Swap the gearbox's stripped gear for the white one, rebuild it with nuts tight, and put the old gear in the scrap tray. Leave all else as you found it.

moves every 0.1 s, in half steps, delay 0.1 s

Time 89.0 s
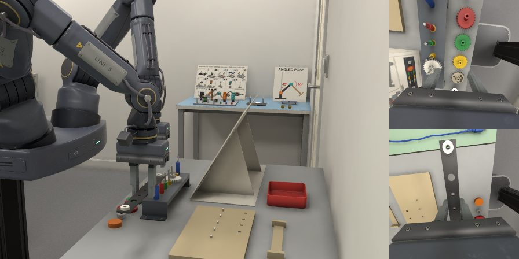C512 R471590500500600500403500523027e414481478 L464599579500600500402500522068e456469610

L476566506500502500500
L490538505
L497514503
hold
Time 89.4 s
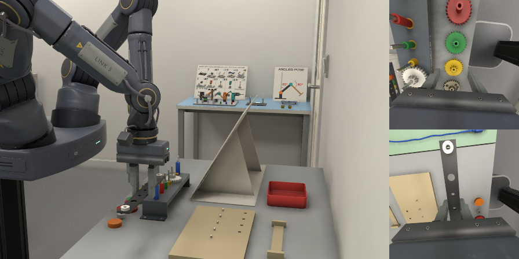C512 R471590500500600500403500523027e414481478 L461609579500600500403500523068e457475600

hold
hold
L499500501
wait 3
L499514501
L499528501
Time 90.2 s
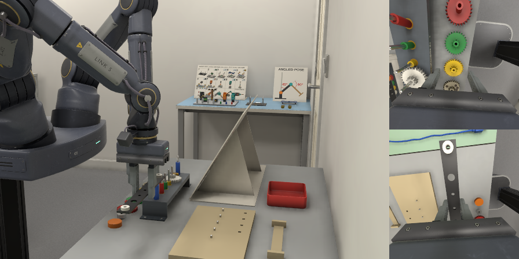C512 R471590499500600500403500523027e414481478 L461609579500600500403500523068e457475600

L499534501
L499528501
L499516501
L500506503
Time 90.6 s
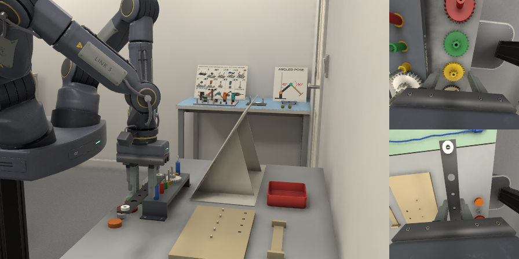C512 R471590499500600500403500523027e414481478 L461616579500600500403500522068e458480595

hold
hold
L499498501500500500479
hold
L499500501
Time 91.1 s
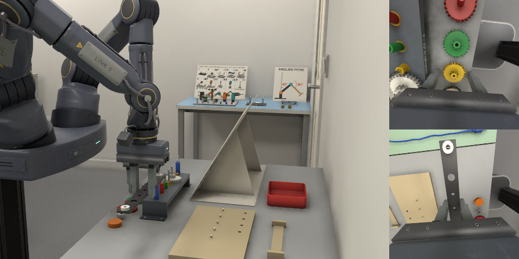C512 R471590500500600500403500523027e414481478 L461617579500600500403500523068e459481595

hold
hold
hold
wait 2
L499482501
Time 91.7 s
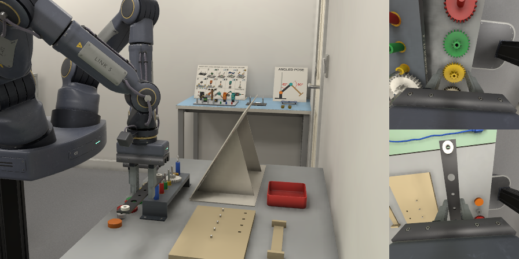C512 R471590499500600500403500523027e414481478 L461616579500600500403500523056e459481595

L499460501
L499442501
L501432501
L512428495
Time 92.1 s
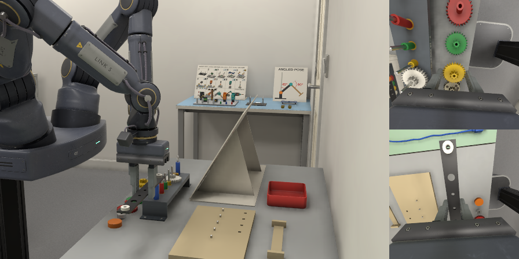C512 R471590500500600500403500523027e414481478 L461607579500600500403500523056e457475600

L528430487
L543440479
L552450474
L556470470
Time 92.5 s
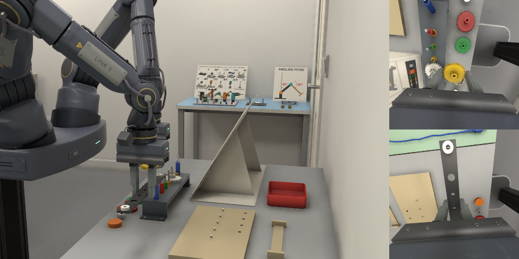C512 R471590500500600500403500523027e414481478 L469593575500600500403500523056e456468613

L555488471
L547502474
L534508482499500499500
L519508490
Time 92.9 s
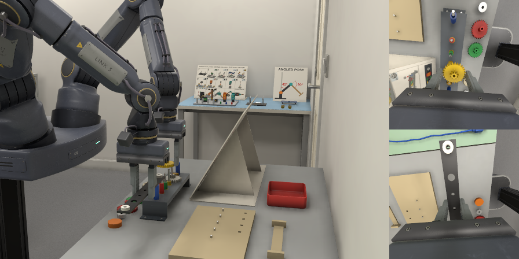C512 R471590500500600500403500523027e414481478 L480591569500600501403499522056e460471615

hold
hold
hold
L499500501
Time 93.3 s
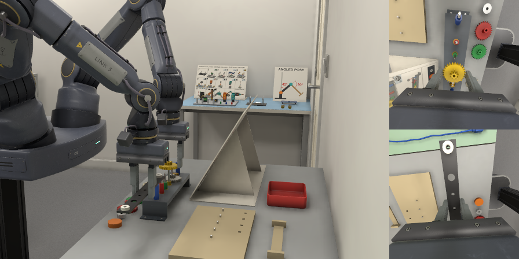C512 R471590500500600500403500523027e414481478 L481592568500600500403500522056e462473614

L499502501
L499504501
L499506501
L499508501
